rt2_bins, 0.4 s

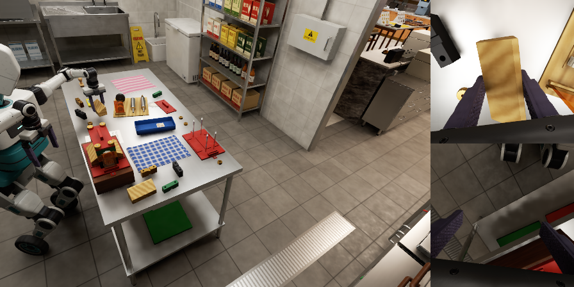R 342 -149 162, 0 0 -100, 0 100 0, 128. L 305 427 73, -1 0 -100, 66 75 0, 54. Base. Camera 1146 -927 1005, 0 77 -63, 99 8 10

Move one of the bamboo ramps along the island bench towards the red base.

0 128 128 128 128 128 128 0 173 71 132 129 128 207 167 128 128 128
